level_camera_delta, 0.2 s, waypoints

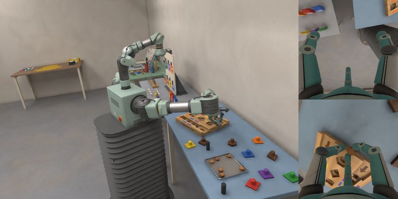R 398 751 1328, 32 94 15, -84 35 -40, 23, tips 0 -17 145, 18 9 146, -18 9 146. L 56 433 1854, 0 100 0, 49 0 -87, 142, tips 0 82 147, 71 -41 147, -71 -41 147. Base. Camera 1648, -4 37 93, 99 11 0

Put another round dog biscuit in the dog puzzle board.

R502499566500498500485t500500500i496499499m505499498 L500500500 B500500500
